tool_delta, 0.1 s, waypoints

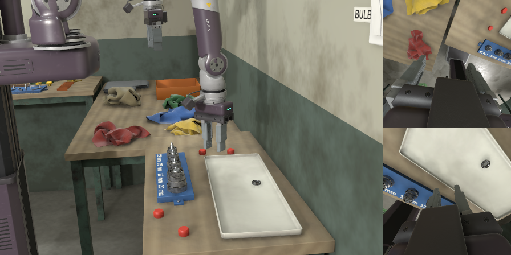R 48 376 1109, -1 100 0, 78 1 -63, 34. L -132 141 1511, 0 100 0, 27 0 -96, 94. Base. Camera 473, -1 28 96, 100 4 0

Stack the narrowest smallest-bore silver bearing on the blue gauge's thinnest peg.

R517590541500500499501 L499500500500499500500 B500500500
